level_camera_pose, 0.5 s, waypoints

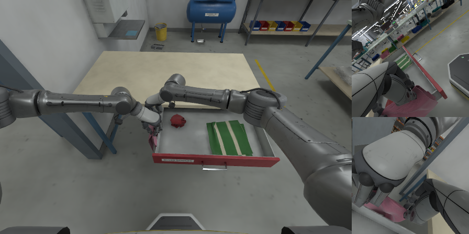R -113 601 505, -1 100 0, -99 -1 11, 2, tips 16 36 135, 25 53 135, 7 54 137, -11 51 132. L -109 601 395, -1 100 -1, -100 0 9, 0, tips 17 -41 135, 25 -56 136, 7 -58 135, -11 -52 132. Base. Head 0 50. Camera 1485, 0 77 64, 100 0 0
R472650376499600500401499511002t500500500i500500500m500500500r500500500 L473650349499600499400500509000t500500500i500500500m500500500r500500500 B500500500 E500500

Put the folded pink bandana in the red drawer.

R514679375485599501402485511000t502517495i497491496m499493496 L515679347486599502401486509000t502483494i498509497m500504498r500501500
